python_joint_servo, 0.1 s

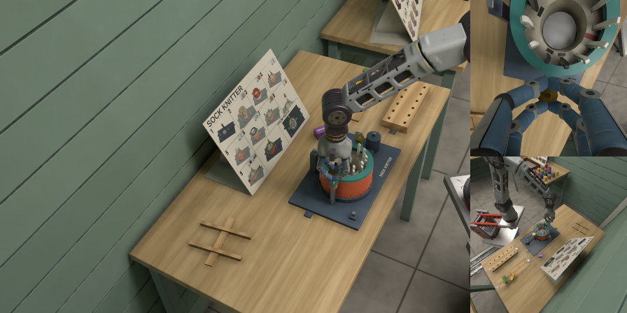R joints 9 16 112 0 52 -169, 780 -70 159, 0 1 -100, -94 35 1, 0, tips 20 -6 145, 18 4 145, -18 4 145, -18 -6 146. Torso joints 312. Camera 1029 940 1335, 2 -69 -72, -99 8 -10
arm.servo_j([0.151, 0.275, 1.957, 0.006, 0.915, -2.942])
arm.gripper.move(0.000)
arm.move_thumb(0.020, -0.006, 0.145)
arm.move_index(0.018, 0.004, 0.145)
arm.move_middle(-0.018, 0.004, 0.145)
arm.move_ring(-0.018, -0.006, 0.146)
torso.move(0.312)

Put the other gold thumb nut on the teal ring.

arm.servo_j([0.151, 0.278, 1.960, 0.006, 0.909, -2.941])
arm.move_thumb(0.019, 0.001, 0.142)
arm.move_index(0.018, -0.009, 0.138)
arm.move_middle(-0.018, -0.009, 0.138)
arm.move_ring(-0.018, 0.009, 0.138)
